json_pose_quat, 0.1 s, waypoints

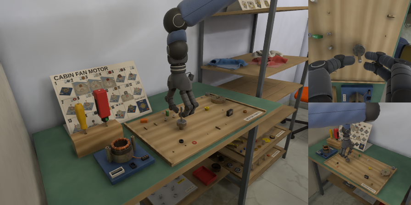R 729 -203 88, -4 0 -100, -100 -3 4, 22, tips 0 -23 158, 15 21 160, -15 21 160. Base. Camera 193 267 445, 78 -50 -39, -56 -82 -7
{"arm": {"position": [0.729, -0.203, 0.088], "rotation": [0.014, 0.719, -0.695, -0.015], "gripper": 0.022, "thumb": [0.000, -0.023, 0.158], "index": [0.015, 0.021, 0.160], "middle": [-0.015, 0.021, 0.160]}, "base": [0.000, 0.000, 0.000]}

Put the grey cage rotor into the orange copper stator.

{"arm": {"position": [0.729, -0.203, 0.083], "rotation": [0.012, 0.719, -0.695, -0.014], "gripper": 0.021, "index": [0.015, 0.022, 0.160], "middle": [-0.015, 0.022, 0.160]}, "base": [-0.001, 0.000, 0.000]}
